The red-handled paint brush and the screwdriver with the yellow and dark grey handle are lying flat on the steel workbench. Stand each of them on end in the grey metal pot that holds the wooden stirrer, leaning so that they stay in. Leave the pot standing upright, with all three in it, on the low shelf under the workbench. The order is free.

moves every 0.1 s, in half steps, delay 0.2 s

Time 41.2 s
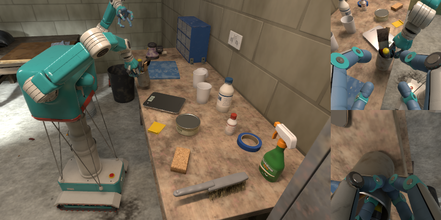C536 R457638529525594524430500572001t500493620i501500616m500507619r489500621e431563449 L443572585542550424455438435054t500533623i534500623m500466623r467500623e380601648

R461498408495500504500e487470428
R459498404495500504500e482474424
R458500406495498504500e479478424
R459510412495498504500
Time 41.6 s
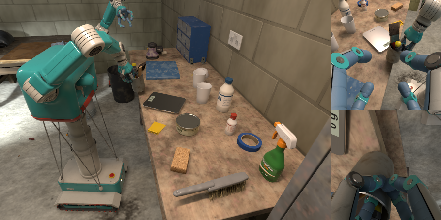C536 R449638510523595521430501572001t500493620i501500616m500507619r489500621e428557434 L443572585542550424455438435054t500533623i534500623m500466623r467500623e380601648

R461520421493500502500
R465540434492500504500
R468558446495500504500e504508485
R472576454495500504500e515516504
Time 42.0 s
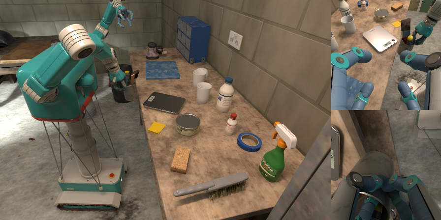C536 R441644492520597516430503571001t500493620i501500616m500507619r489500621e426555421 L442572585542550424455439435054t500533623i534500623m500466623r467500623e380601648

R476586459e525526514
R482592464496500502500e536538519
R485592464496500502500e541552518
R485592464496498502500e543566512
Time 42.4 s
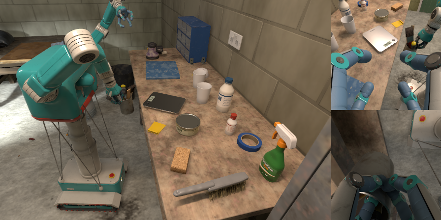C536 R437663483518598513430503571001t500493620i501500616m500507619r489500621e431561423 L442572585542550424455439435054t500533623i534500623m500466623r467500623e380601648

R486592465e544576501
R488592463497500500500
R488592463496500502500
R488592463
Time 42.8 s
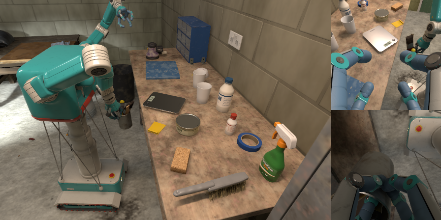C536 R434685475516598510429504570001t500493620i501500616m500507619r489500621e441577424 L443572585542550424455439435054t500533623i534500623m500466623r467500623e380601648

R488590463497500500500
R490580467497500500500
R490568473497500500500
R492546481
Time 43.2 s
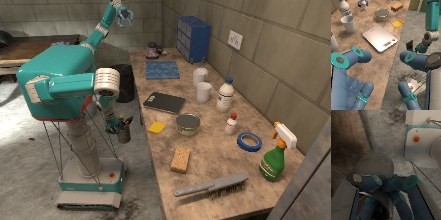C536 R432703467515599508429505570001t500493620i501500616m500507619r489500621e446593421 L443572585542550424455439435054t500533623i534500623m500466623r467500623e380601648

R494526488
R499510494500498500500
R498500499
hold
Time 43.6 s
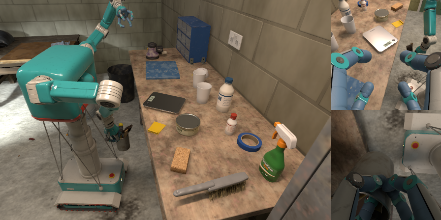C536 R431712464514599507429505570001t500493620i501500616m500507619r489500621e447605419 L443572585542550424455439435054t500533623i534500623m500466623r467500623e380601648

hold
R500496500
R500502500 L497502500
R500510500e500520493 L500512500e510520500
R498520499e501534488 L500522500e513532500
